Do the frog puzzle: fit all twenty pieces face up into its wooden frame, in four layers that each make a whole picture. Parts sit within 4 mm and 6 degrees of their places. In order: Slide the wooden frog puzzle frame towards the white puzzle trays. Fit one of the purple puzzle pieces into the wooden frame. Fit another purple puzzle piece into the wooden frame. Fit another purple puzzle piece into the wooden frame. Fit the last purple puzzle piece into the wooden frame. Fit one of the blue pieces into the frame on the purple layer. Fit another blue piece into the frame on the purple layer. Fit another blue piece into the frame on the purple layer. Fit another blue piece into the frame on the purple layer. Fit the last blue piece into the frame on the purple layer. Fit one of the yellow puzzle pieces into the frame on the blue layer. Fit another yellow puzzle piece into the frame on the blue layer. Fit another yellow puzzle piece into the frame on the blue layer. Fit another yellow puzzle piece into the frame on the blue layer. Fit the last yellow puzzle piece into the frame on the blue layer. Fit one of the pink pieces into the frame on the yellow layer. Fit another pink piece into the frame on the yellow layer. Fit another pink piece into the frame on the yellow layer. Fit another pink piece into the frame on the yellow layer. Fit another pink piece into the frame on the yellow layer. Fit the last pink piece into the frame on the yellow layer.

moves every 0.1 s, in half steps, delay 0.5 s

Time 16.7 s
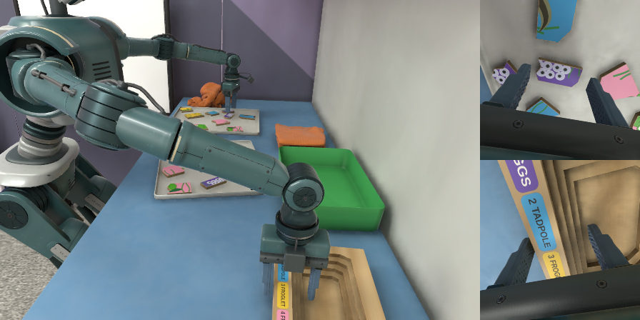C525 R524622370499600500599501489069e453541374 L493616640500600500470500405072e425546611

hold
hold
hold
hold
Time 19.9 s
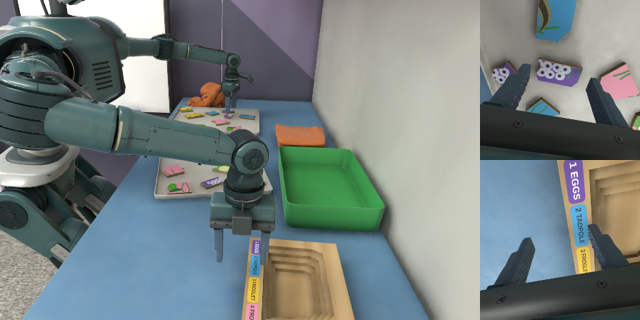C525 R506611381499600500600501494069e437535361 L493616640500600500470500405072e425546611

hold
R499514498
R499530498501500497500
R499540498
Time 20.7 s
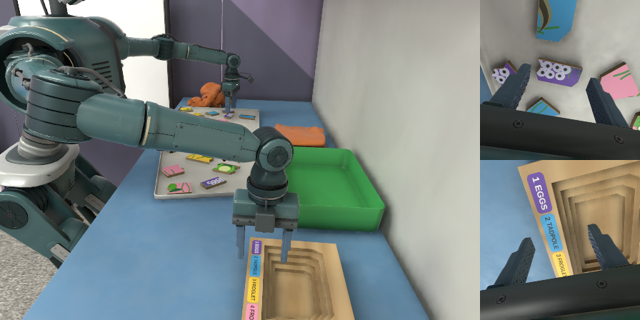C525 R512613381500600500600500491069e442536364 L493616640500600500470500405072e425546611

R500520500
R500512500
hold
hold
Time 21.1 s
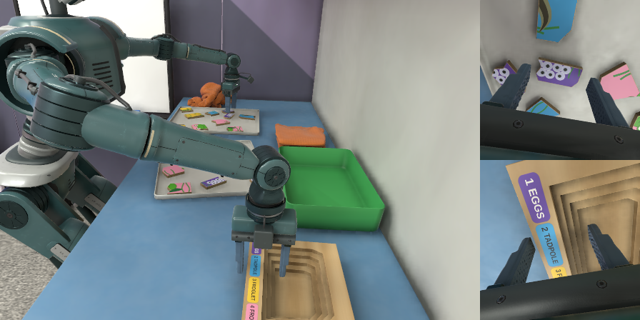C525 R512621381500600501600500491069e443538365 L493616640500600500470500405072e425546611

R500498500500500500470
hold
hold
hold
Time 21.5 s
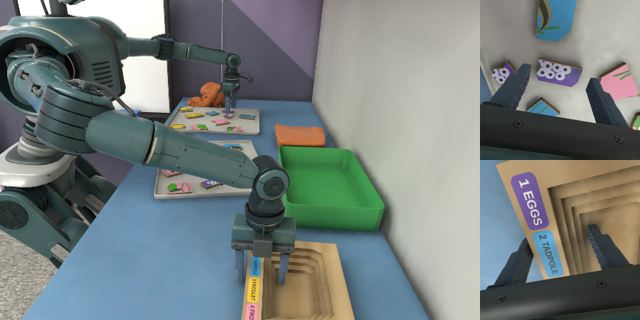C525 R512623381500600501600500491069e444539366 L493616640500600500470500405072e425546611

hold
hold
hold
hold
hold
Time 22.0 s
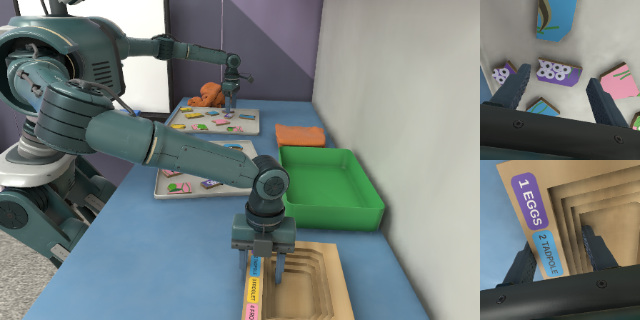C525 R512623381500600501600500491054e444539366 L493616640500600500470500405072e425546611

hold
R492500502
R485500505
R470500512500498500500
R457498518501496502500e475490481
R443498525501494502500e467490477
R437498533501494502500e463494476
R432498543500494500500e461498477
R431498552500494500500e462500479
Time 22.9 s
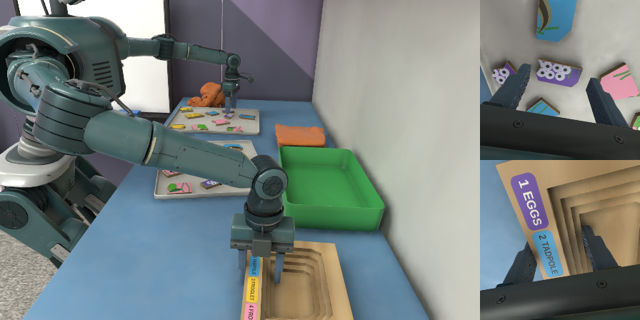C525 R511623382501600500600499491054e442539364 L493616640500600500470500405072e425546611

R433496559500492500500e472500484
R437496565500490500500e482500489
R445496570500490500500e494500496
R451496575502490499500e507500502
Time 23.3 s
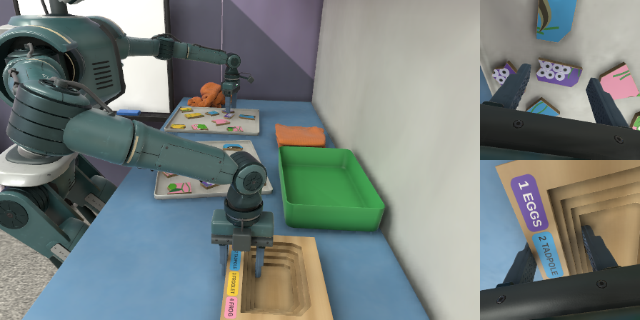C525 R499623387500600501600500495054e434538360 L493616640500600500470500405072e425546611

R458496579502490499500e519498506
R463496579502490499500e528498514
R470496577502490499500e536500520
R479496570500490500500e541500522
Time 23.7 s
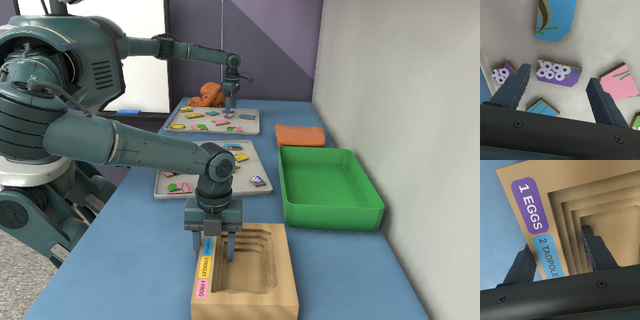C525 R485624399500600500600500501054e430538358 L493616639500600500470500405072e425546611

R482496562502490499500e536498522
R486496555502492499500
R491498543502494499500
R495498531502494499500
